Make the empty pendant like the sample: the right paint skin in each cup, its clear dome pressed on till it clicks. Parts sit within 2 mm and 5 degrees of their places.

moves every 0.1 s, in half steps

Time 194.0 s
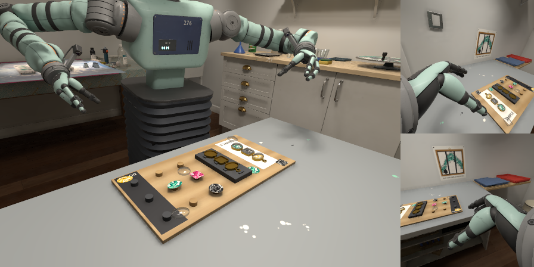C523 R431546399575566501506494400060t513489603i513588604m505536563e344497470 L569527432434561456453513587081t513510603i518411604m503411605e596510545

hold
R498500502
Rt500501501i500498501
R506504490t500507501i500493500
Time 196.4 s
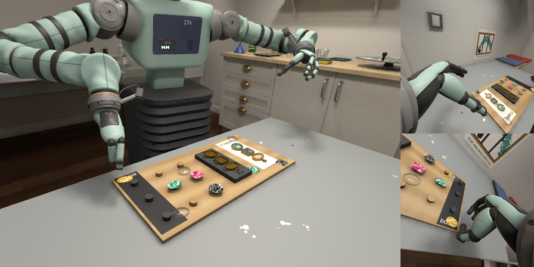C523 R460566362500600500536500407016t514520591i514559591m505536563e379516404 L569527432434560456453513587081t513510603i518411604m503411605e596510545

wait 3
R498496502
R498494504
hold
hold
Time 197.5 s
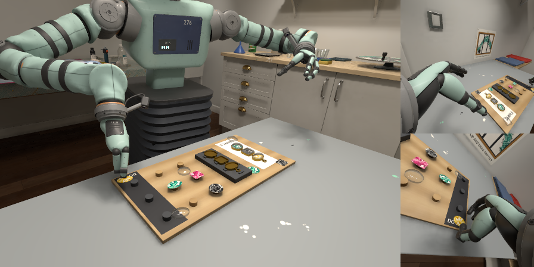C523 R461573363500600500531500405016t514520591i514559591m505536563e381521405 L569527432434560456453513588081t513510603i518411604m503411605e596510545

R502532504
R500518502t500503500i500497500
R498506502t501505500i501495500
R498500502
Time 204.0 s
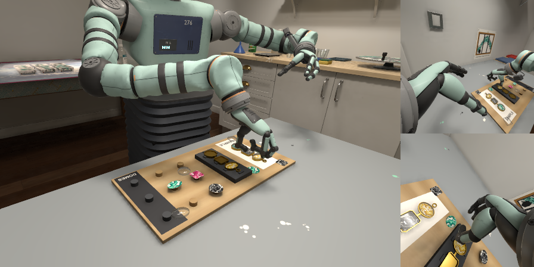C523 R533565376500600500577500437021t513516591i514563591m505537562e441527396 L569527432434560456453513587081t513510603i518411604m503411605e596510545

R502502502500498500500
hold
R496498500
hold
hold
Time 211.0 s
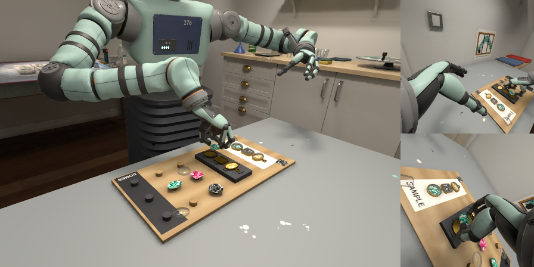C523 R511568389501600500588499452015t514520591i514557592m505538553e417531396 L569527432434560456453513587081t513510603i518411604m503411605e596510545

R480502506t500508497i501492496
R492502502t500505498i501494498
Rt500504498i501495498
hold
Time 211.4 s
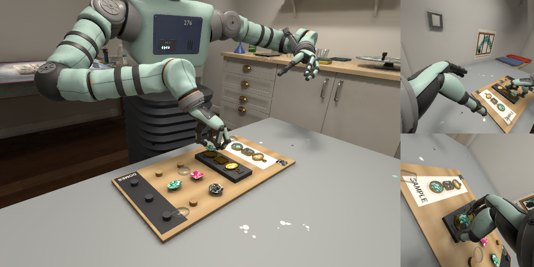C523 R509568389500600500588500452015t514520591i514557592m505538553e414531396 L569527432434560456453513588081t513510603i518411604m503411605e596510545

R498496502
hold
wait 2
R496508500
R496516498
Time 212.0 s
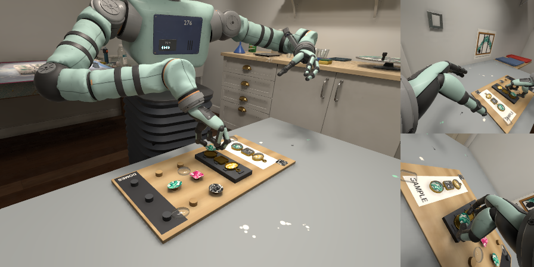C523 R509569389500600500588500452015t514520591i514557592m505538553e414531397 L569527432434560456453513588081t513510603i518411604m503411605e596510545

R496514500
R498510502t500503499i500496499
Rt500501500i500499500
R498498500t500499500i500501500
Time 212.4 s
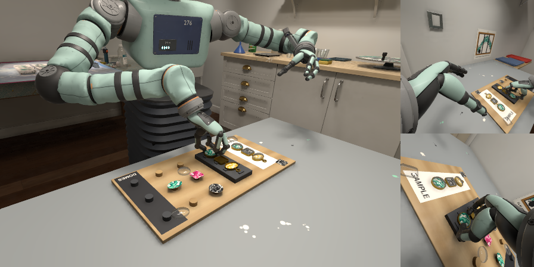C523 R509572389500600500588500452015t514520591i514557592m505538553e414533397 L569527432434560456453513588081t513510603i518411604m503411605e596510545

R498498500t500498500i500502500
Rt500497500i500503500
Rt500497500i500503500
Rt500497500i500505500
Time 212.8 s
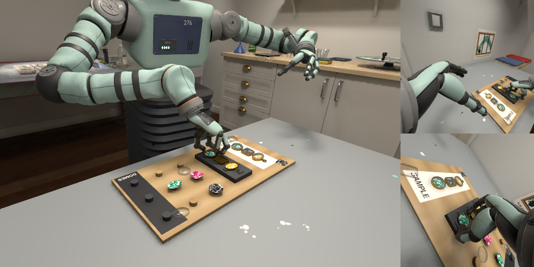C523 R509572389500600500588500452018t514518591i514559592m505538553e414533398 L569527432434560456453513587081t513510603i518411604m503411605e596510545

Ri499504500
Rm500499503
Rm500499506
Rm500498506
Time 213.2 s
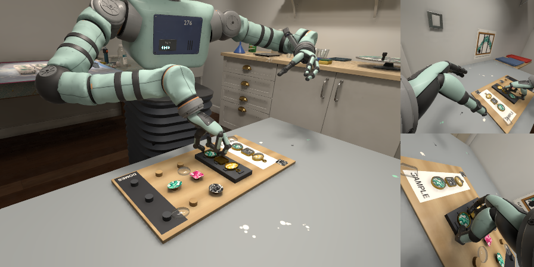C523 R509572388500600500588500452022t514516591i513563592m505537555e414533398 L569527432434560456453513588081t513510603i518411604m503411605e596510545

Ri500499500m500500505
Rm500500504
hold
Rm500500502
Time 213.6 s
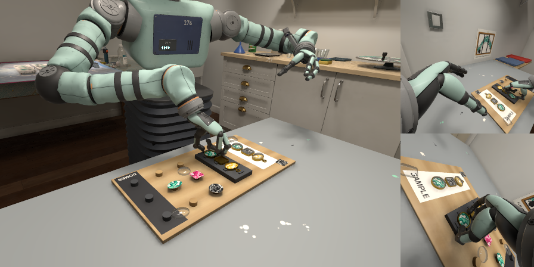C523 R509572388500600500588500452021t514516591i514562592m505536561e414533398 L569527432434560456453513588081t513510603i518411604m503411605e596510545

R498496502
R498488502
R502480500500502500500t500503500i500498500
R526474498500506500500t500503499i500497499
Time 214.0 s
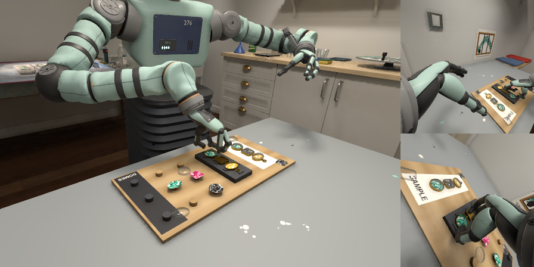C523 R510569388500600500587500451020t514517591i514561592m505536562e414532397 L569527432434560456453513587081t513510603i518411604m503411605e596510545

R554472498500510500500t500502500i500498500
R584474496500514500500t500502499i500497499
R606480494500520500500t500506499i501494498m500500498
R616486494498522500500t500501500i500501500m500500501
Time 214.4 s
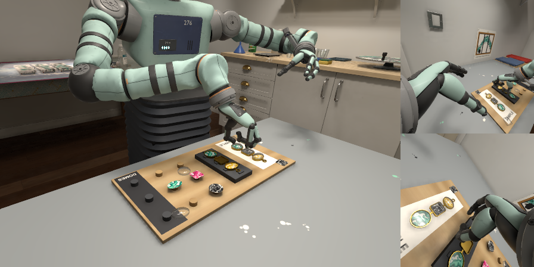C523 R530565387500600501580501440013t514521590i514557590m505536561e434531396 L569527432434560456453513588081t513510603i518411604m503411605e596510545

R614490494498520500500i500502501m500500501
R596492496498518498500
R574496496498514498500t500498500
R550500496498510498500t500499500
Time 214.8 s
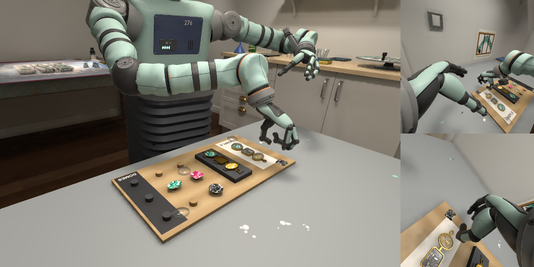C523 R550565386499600500572501431017t514519590i514560592m505536563e457527402 L569527432434560456453513587081t513510603i518411604m503411605e596510545

R532502498498506498500
R514502500500504498500
R504500500
hold
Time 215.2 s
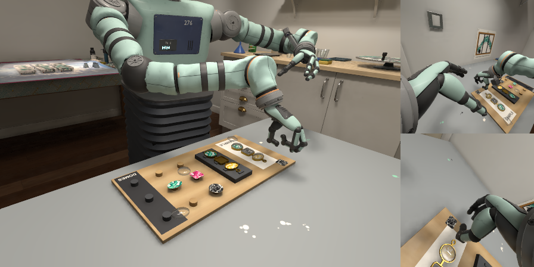C523 R554566386500600500571500429017t514519590i514560592m505536563e462526405 L569527432434560456453513588081t513510603i518411604m503411605e596510545

hold
hold
R502512506
R506528510e510504510
R506538508e510506510
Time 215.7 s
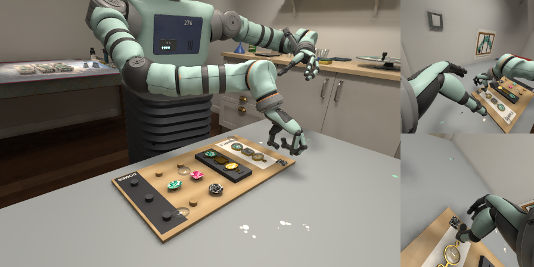C523 R555569387500600500571500429017t514519590i514560592m505536563e463527406 L569527432434560456453513587081t513510603i518411604m503411605e596510545

R502540506
R500530504
R498516502t500502500i500497500
R496506500t501505500i500495500
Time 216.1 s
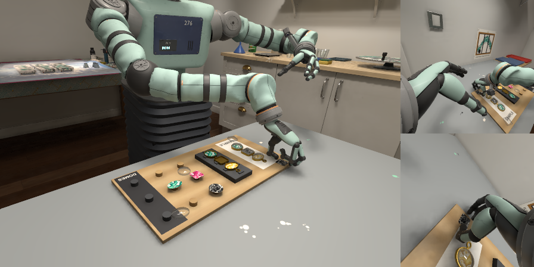C523 R556576387500600500571500429016t514519590i514559592m505536563e464529408 L569527432434560456453513588081t513510603i518411604m503411605e596510545

R496502500
Ri500500499
Rt500502500
hold
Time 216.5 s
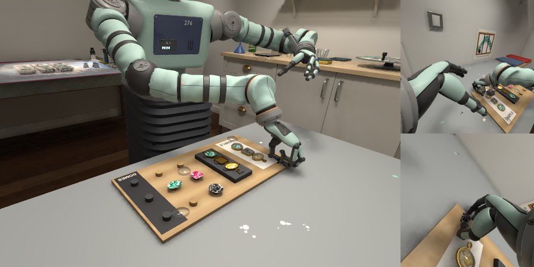C523 R556577387500600500571500429012t514524590i514559591m505536563e464529408 L569527432434560456453513587081t513510603i518411604m503411605e596510545

Rt500502500
hold
Rt500502500
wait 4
Rt500499500i500498500
R498496500t500503499i501495499m500500498
Rt501506498i502491497m500500497
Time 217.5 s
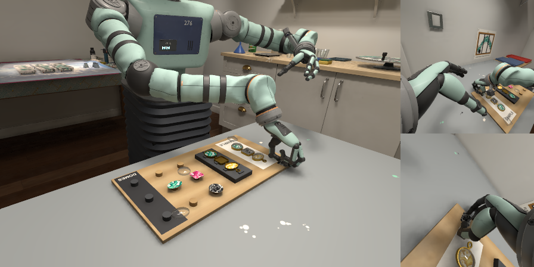C523 R556577387500600500571500429010t514525590i514559591m505536562e464529408 L569527432434560456453513588081t513510603i518411604m503411605e596510545

Rt501507497
Rt501508497i501491496m500500497
Rm500500497
hold
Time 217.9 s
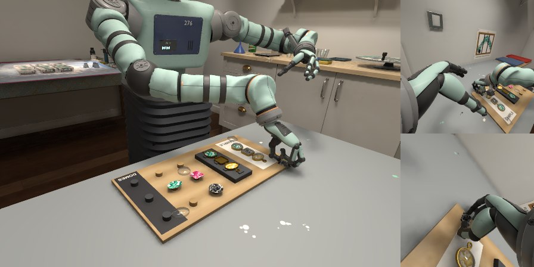C523 R556577387500600500571500429010t514525590i514558591m505536558e464529408 L569527432434560456453513588081t513510603i518411604m503411605e596510545

Rm500500497
R496496502
hold
Rm500500498
R496494502
hold
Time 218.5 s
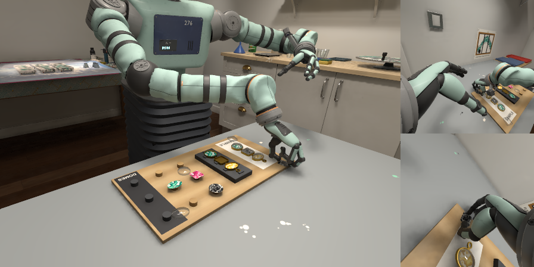C523 R556577387500600500571500429010t514525590i514558591m505537554e464529408 L569527432434560456453513588081t513510603i518411604m503411605e596510545

R496492502m500501498
hold
R498492500
R496492502
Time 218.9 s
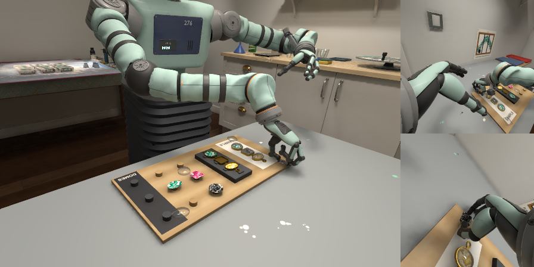C523 R556576387500600500571500429010t514525590i514558591m505537553e464529408 L569527432434560456453513588081t513510603i518411604m503411605e596510545

R496492502
hold
hold
Ri501492497
hold
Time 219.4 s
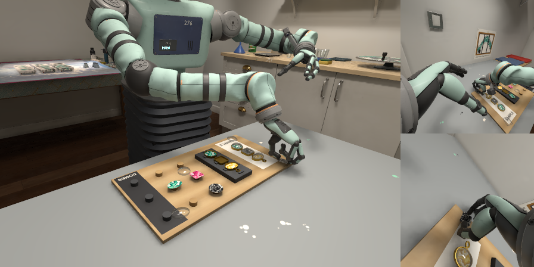C523 R556575387500600500571500429010t514525590i514558591m505537553e464528407 L569527432434560456453513588081t513510603i518411604m503411605e596510545

R496488502
R492480502
R474474498498504500500
R450470494500508500500
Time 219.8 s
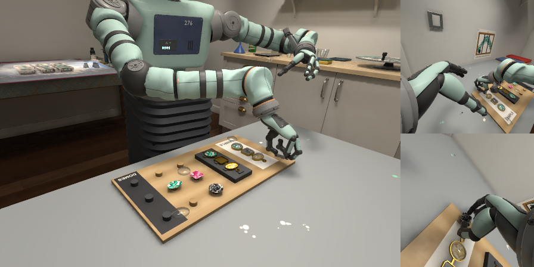C523 R552571387500600499569500428010t514525590i514558591m505537553e462529406 L569527432434560456453513588081t513510603i518411604m503411605e596510545

R420474490500512498500
R398480488500514500500e416518472
R390484486500516500500e410514476
R392490488502516500500e412514482
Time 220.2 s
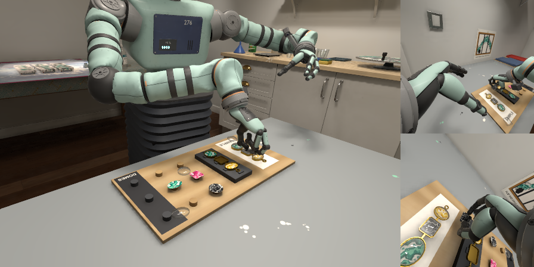C523 R530567384501600499561499421010t514525590i514558591m505537553e443533400 L569527432434560456453513588081t513510603i518411604m503411605e596510545

R408496490502514502500
R428500492500512502500
R450502494500508502500
R468502496
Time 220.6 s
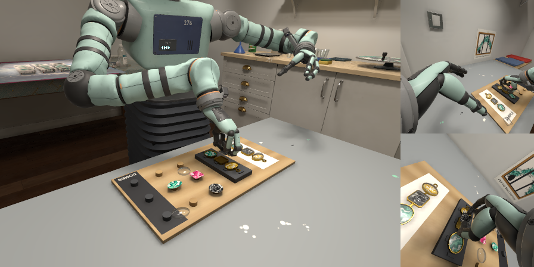C523 R516568382500600499555499416010t514525590i514558591m505537553e430535398 L569527432434560456453513587081t513510603i518411604m503411605e596510545

R482502498500502502500
R490502500
hold
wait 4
R500496502
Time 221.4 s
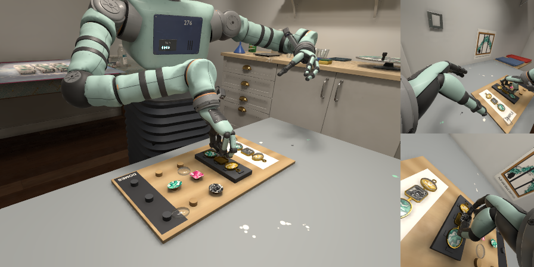C523 R515569382500600499554500416010t514525590i514558591m505537553e428535399 L569527432434560456453513588081t513510603i518411604m503411605e596510545

hold
Rt501508496i501493498
hold
hold
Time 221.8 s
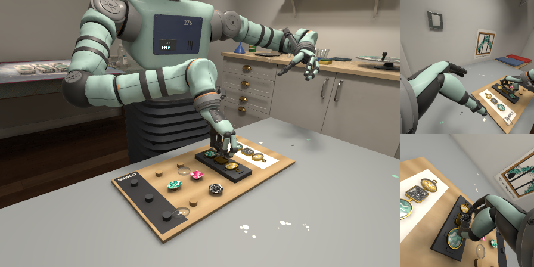C523 R515569382500600499554500416010t514525590i514558591m505537553e428535399 L569527432434560456453513587081t513510603i518411604m503411605e596510545

R498506500
R498514500502498498500t501505498
R496514500t500502500i500496499m500500501
R496508500t500502500i500497499
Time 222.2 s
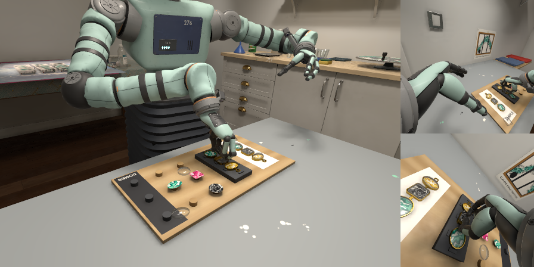C523 R515571382500600500555500417000t515532587i515551589m505537553e427536399 L569527432434560456453513587081t513510603i518411604m503411605e596510545

R498502500t500498501i500500501m500500503
Rt499490503i499507502m500499506
R498498502t498486504i498511503m500499507
Rt499488503m500499506
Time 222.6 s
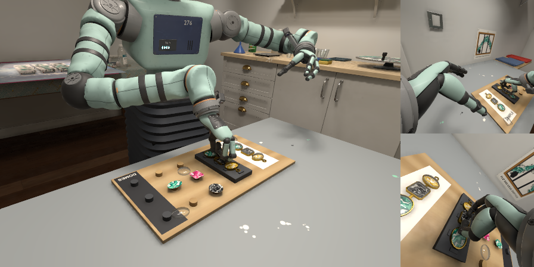C523 R515572382500600500555500417008t515525590i515555590m505536558e427537399 L569527432434560456453513587081t513510603i518411604m503411605e596510545

Rt499493501i499506501m500500504
R498498500i499505501
hold
hold
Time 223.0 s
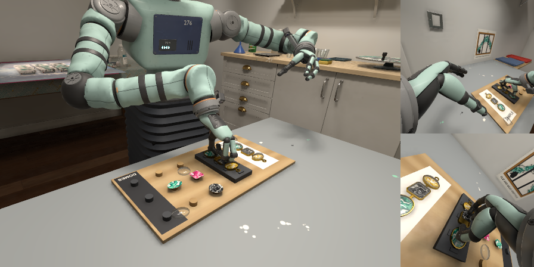C523 R515572382501600500555500417018t514519591i514560591m505536562e427536399 L569527432434560456453513587081t513510603i518411604m503411605e596510545

hold
hold
hold
hold
R498496500
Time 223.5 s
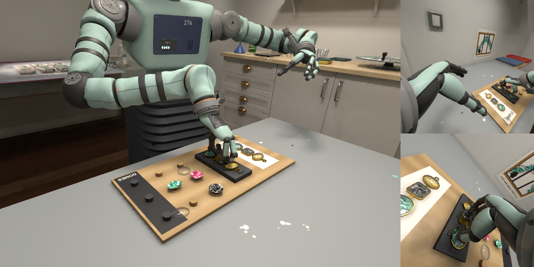C523 R515572382501600500555500417018t513518591i514561591m505536562e427536399 L569527432434560456453513587081t513510603i518411604m503411605e596510545

R498492500i499501502
R502492494502500502500i500501501
R506492490506500504500i500499500
R506496490508500504500
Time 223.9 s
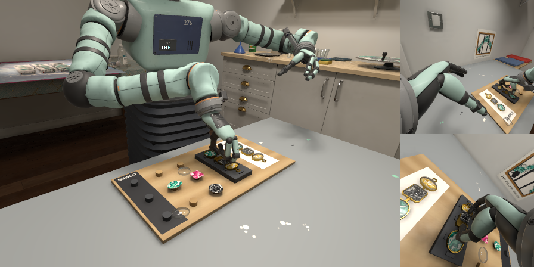C523 R516571380498600503555504417019t513518591i514562592m505536562e429535399 L569527432434560456453513587081t513510603i518411604m503411605e596510545

R504498492508500504500
R500500496
R498502500
hold
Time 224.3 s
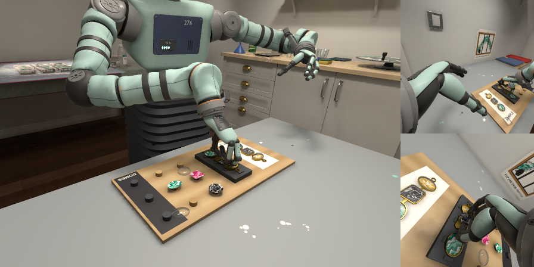C523 R517572380497600506555507417018t513518591i514561592m505536562e430535398 L569527432434560456453513587081t513510603i518411604m503411605e596510545

hold
hold
R496498504
R496496506
R494496506
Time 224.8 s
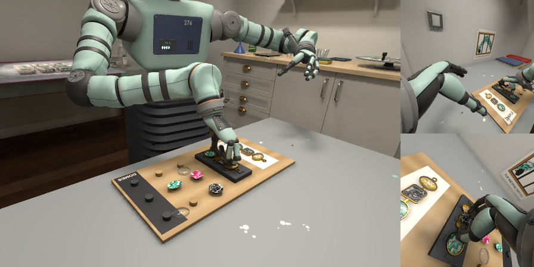C523 R516572380497600506555507417018t513518591i514561592m505536562e430535398 L569527432434560456453513587081t513510603i518411604m503411605e596510545

R494496508
R494496508
R492496508i500499500
R492498508i500498499
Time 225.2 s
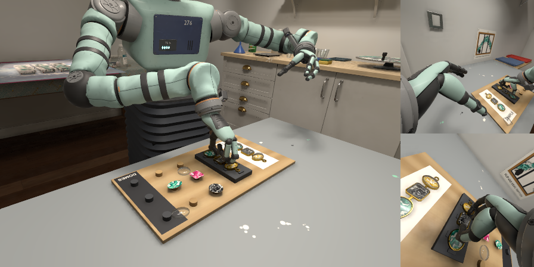C523 R515572382497600506555507417018t514518591i514561592m505536562e429535399 L569527432434560456453513588081t513510603i518411604m503411605e596510545

R492498508
R494498506
R496498506i500501500
R496496504
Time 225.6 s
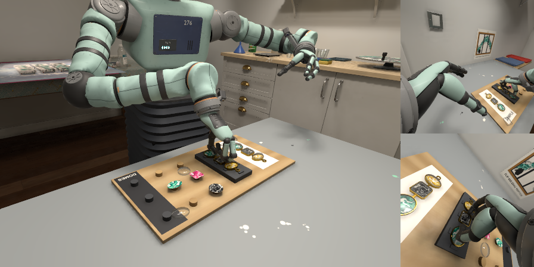C523 R515572383497600506555507417018t514518591i514560591m505536562e428536399 L569527432434560456453513588081t513510603i518411604m503411605e596510545

hold
R498494500
R500490498
hold
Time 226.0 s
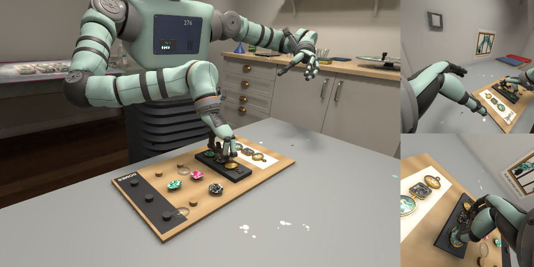C523 R515571383497600506555507417018t513518591i514561591m505536562e428535399 L569527432434560456453513587081t513510603i518411604m503411605e596510545

hold
hold
R498488502
R494478498
R484474476502498496500
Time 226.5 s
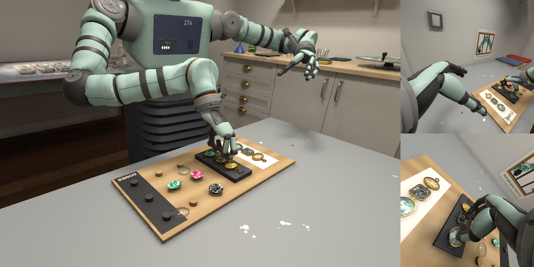C523 R514569383497600506555507417018t513518591i514561591m505536562e428535398 L569527432434560456453513588081t513510603i518411604m503411605e596510545

R472476452504494490500
R458480426508492484500
R446486408512490478500
R442490400512490476500
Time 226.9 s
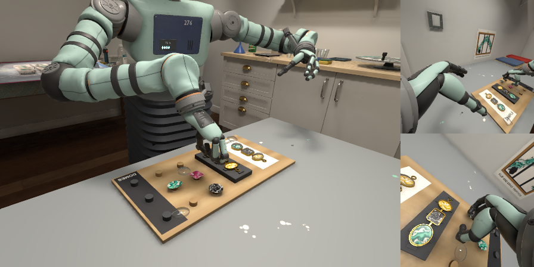C523 R507565367508599512561505421018t514518591i514561591m505536562e416530396 L569527432434560456453513588081t513510603i518411604m503411605e596510545

R442494398510490478500
R442496398510490478500
R444498402512490478500
R454502416510490482500
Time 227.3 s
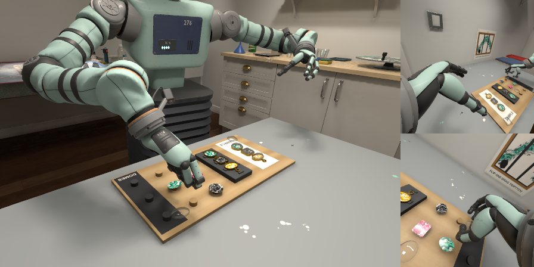C523 R495564345523595523567502426018t514518591i514561591m505536562e410527395 L569527432434560456453513587081t513510603i518411604m503411605e596510545

R464504436506492486500
R474504458504494492500
R482502474502498496500
R490502486500500498500
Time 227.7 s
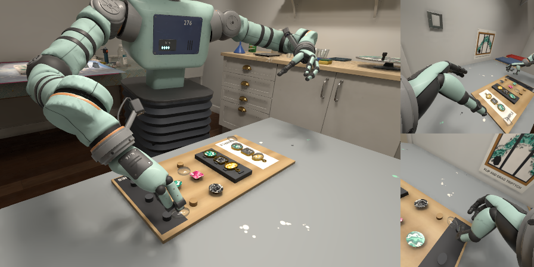C523 R490566334528591529570500429018t514518591i514561591m505536562e413526394 L569527432434560456453513587081t513510603i518411604m503411605e596510545

R496502496
R500500500500500500500
R500498502
hold
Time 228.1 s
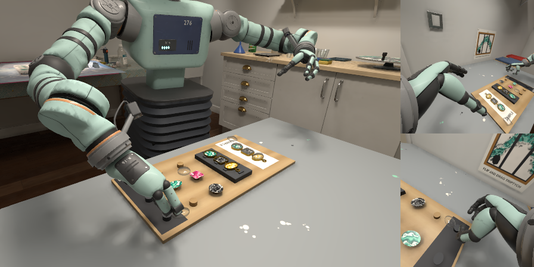C523 R489566333529591529570500429018t514518591i514561591m505536562e414527394 L569527432434560456453513588081t513510603i518411604m503411605e596510545

hold
R508510514500508500500
R520524526500518500500
R522532526500520500500
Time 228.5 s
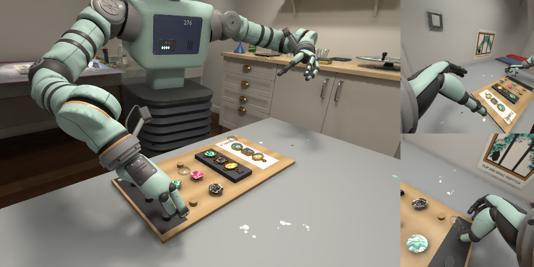C523 R491569335531591527565500424018t514518591i514561591m505536562e413529395 L569527432434560456453513588081t513510603i518411604m503411605e596510545

R518534522500518500500
R512526514500512500500
R508516508t501503499i500497500
R504506504t501505499i501495500
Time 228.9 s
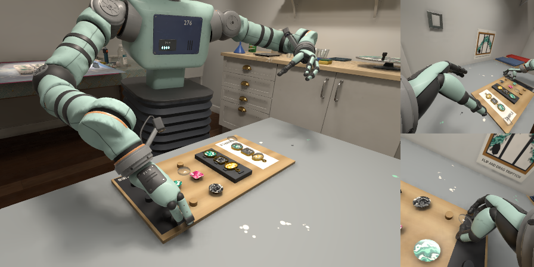C523 R495576338533591524558500419016t514519591i514560591m505536562e413532397 L569527432434560456453513588081t513510603i518411604m503411605e596510545

R500502502
R498498502t500503500i500495500
Ri500495500
Rt500501500i500495500
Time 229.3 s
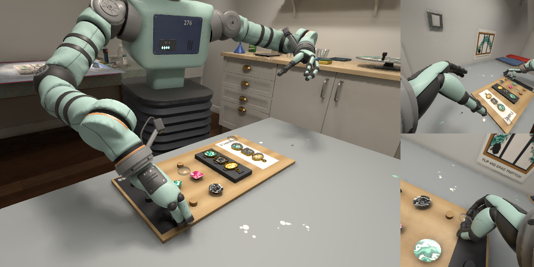C523 R495576338533591524558500419010t514523590i515554592m505536562e413532397 L569527432434560456453513588081t513510603i518411604m503411605e596510545

Rt500498500i500499500
Rt500502499i500497498m500500499
Rt500506498i501495497m500500497
R498496502
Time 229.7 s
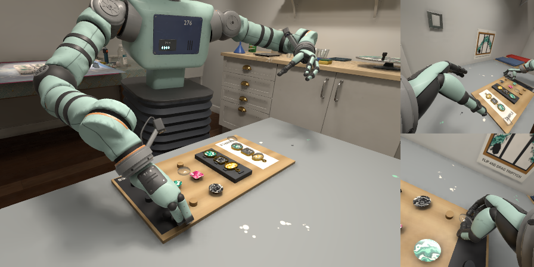C523 R495576338533591524558500419010t514523590i515553591m505536560e413532397 L569527432434560456453513588081t513510603i518411604m503411605e596510545

R498486502t501508497i501493497m500500497
R500474504i501492497m500500497
R510466516498498500500
R520462532498494498500m500500497
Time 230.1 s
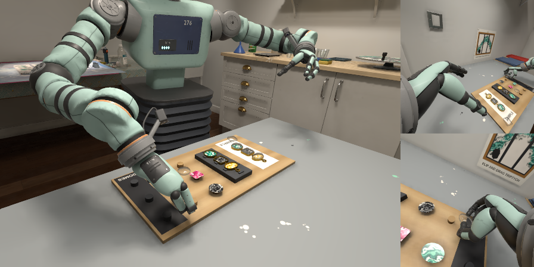C523 R496571341533591524559499420009t515523591i515554592m505537557e412531397 L569527432434560456453513588081t513510603i518411604m503411605e596510545

R536466552500490498500
R550474570502486500500
R554482576502484500500m500500498
R556488578500484500500
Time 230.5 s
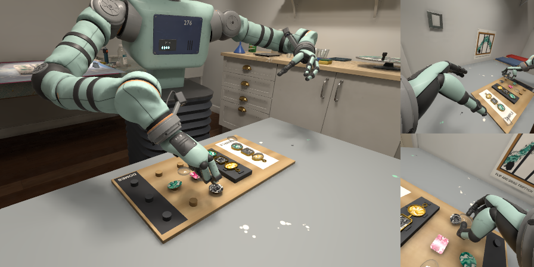C523 R507567356530591527567500426009t515523591i515554592m505537555e413531397 L569527432434560456453513588081t513510603i518411604m503411605e596510545

R556494580500484500500
R554496576500484500500m500501499
R546498564500488500500
R536500552502490498500
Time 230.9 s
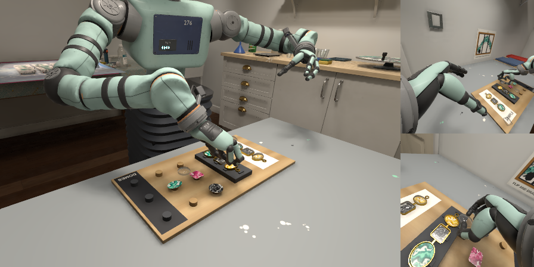C523 R518567371527592530575500434010t515523591i515554592m505537553e419534398 L569527432434560456453513588081t513510603i518411604m503411605e596510545

R524504536502492498500
R514504522
R506502512500498500500
R500500506
